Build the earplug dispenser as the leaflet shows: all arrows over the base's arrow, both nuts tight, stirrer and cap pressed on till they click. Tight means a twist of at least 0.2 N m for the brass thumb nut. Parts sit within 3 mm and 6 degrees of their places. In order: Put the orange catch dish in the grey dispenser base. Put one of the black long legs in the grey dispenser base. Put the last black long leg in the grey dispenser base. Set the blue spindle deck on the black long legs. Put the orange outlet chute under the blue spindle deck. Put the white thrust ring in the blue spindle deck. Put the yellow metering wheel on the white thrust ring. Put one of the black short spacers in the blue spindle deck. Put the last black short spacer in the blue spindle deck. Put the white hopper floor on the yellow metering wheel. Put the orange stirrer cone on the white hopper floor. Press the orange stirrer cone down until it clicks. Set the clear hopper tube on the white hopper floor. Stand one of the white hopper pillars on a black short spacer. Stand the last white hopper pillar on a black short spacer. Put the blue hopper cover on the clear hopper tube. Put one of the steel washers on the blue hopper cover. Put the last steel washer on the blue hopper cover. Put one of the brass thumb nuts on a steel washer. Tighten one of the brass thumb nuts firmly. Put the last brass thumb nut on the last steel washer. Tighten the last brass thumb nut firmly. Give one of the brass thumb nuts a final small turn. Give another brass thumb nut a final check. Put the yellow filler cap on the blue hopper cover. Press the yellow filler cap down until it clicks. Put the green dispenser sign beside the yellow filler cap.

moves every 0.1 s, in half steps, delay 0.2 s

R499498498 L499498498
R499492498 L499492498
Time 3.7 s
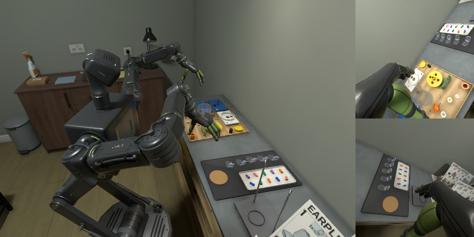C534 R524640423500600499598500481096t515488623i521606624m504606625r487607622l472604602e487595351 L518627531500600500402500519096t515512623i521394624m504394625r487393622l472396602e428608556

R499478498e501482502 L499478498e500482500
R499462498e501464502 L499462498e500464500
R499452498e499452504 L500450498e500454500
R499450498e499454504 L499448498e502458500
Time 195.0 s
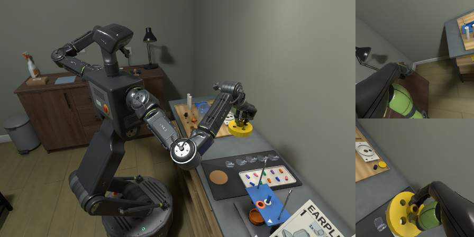C534 R570636432499600500584501554013t515533624i524560626m506562625r490543556l478541551e503626376 L393612617500600500427500432096t515512623i521394624m504394625r487393622l472396602e321594560

R520472399498504500500e494512499
R520472399498504500500e498506500
R522470400e502494500
R522470400498502500500e509490502
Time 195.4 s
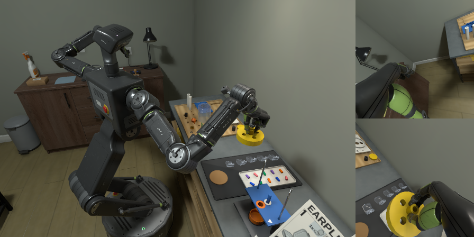C534 R574630409499600500586501552013t515533624i524560626m506562625r490543556l478541551e501629375 L393612617500600500427500432096t515512623i521394624m504394625r487393622l472396602e321594560

R520470401498504500500e511486504
R520472399e518480507
R522474400498504498500
R523494404
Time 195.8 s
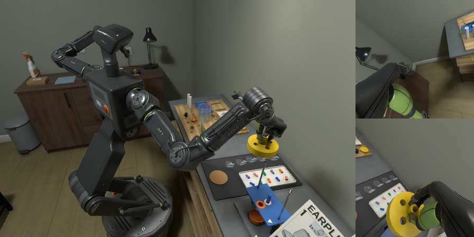C534 R578625389499600500587501550014t515533624i524560626m506562625r490543556l478541551e504626376 L393612617500600500427500432096t515512623i521394624m504394625r487393622l472396602e321594560

R520524411498502500500
R515556430498502500500
R511582459m500486493
R507596484e470544491
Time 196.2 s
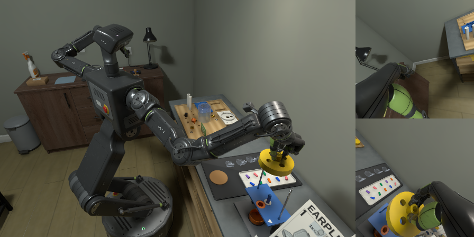C534 R582632369499600500587501549014t515533624i524560626m506562625r490543556l478541551e505623376 L393612617500600500427500432096t515512623i521394624m504394625r487393622l472396602e321594560

R504592497
R503580504
R503566506
R503548506500502500500
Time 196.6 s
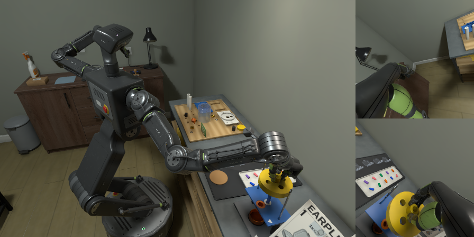C534 R582649368499600499587501549014t515532624i524560625m506562625r490543556l478541551e499631374 L393612617500600500427500432096t515512623i521394624m504394625r487393622l472396602e321594560

R501534504
R501520504
hold
hold
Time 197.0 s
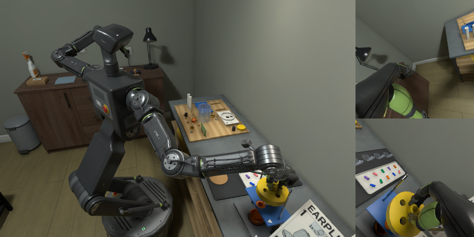C534 R583658368499600499588501548014t515532624i524560625m506562625r490543556l478541551e496635374 L393612617500600500427500432096t515512623i521394624m504394625r487393622l472396602e321594560

hold
hold
hold
R501496506
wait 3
